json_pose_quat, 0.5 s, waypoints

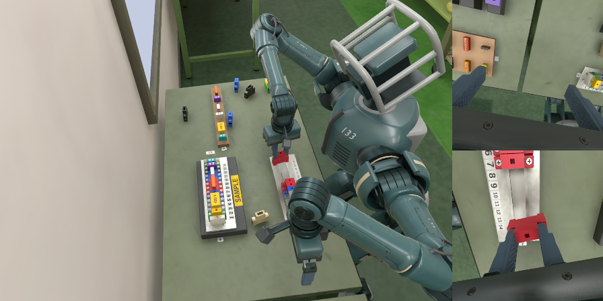R 285 -56 102, 0 -1 -100, 98 20 -1, 29. L 338 401 279, 0 -1 -100, -1 -100 1, 110. Base. Camera 481 772 1028, -1 -68 -73, -99 9 -7
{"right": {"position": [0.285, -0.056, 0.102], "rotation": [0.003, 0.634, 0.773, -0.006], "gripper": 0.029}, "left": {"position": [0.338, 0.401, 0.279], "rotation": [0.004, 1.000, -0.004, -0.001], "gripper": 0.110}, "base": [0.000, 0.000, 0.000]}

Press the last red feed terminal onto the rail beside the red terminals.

{"right": {"position": [0.269, 0.003, 0.074], "rotation": [-0.002, 0.702, 0.713, 0.000], "gripper": 0.019}, "left": {"rotation": [0.005, 1.000, -0.004, -0.001]}}
